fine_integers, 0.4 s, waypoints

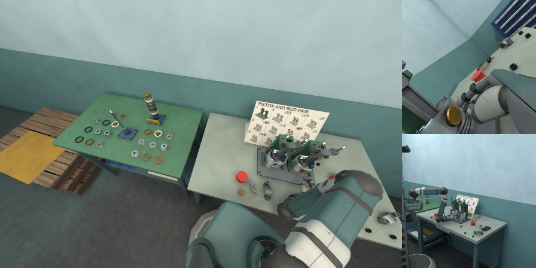R 558 -94 67, 92 38 1, 38 -92 -4, 0, tips 17 52 119, 27 51 125, 5 44 119. Base. Head 40 55. Camera -5 219 842, 44 37 -82, 64 -77 0
55791,-9414,6714,-19924,-3596,-19897,0,1650,5184,11896,2653,5056,12496,483,4359,11937,0,0,0,6987,9612

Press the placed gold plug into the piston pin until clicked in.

56807,-8595,6684,-19820,-3772,-19774,0,1451,3982,12197,2850,5347,12597,468,5079,12333,-9,0,-4,6981,9612
